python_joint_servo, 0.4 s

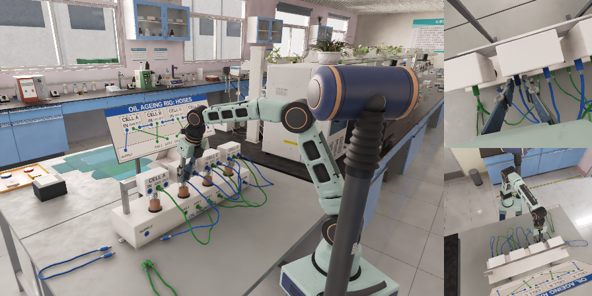R joints -32 22 4 81 -7 59 17, 542 324 225, 30 11 -95, 36 -93 0, 24. Torso joints 272. Base. Camera -441 663 727, 83 -43 -34, -45 -89 2
arm.servo_j([-0.553, 0.392, 0.064, 1.410, -0.121, 1.024, 0.291])
arm.gripper.move(0.024)
torso.move(0.272)
base.move(0.000, 0.000, 0.000)

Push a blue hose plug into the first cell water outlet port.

arm.servo_j([-0.622, 0.382, 0.075, 1.301, -0.144, 1.149, 0.362])
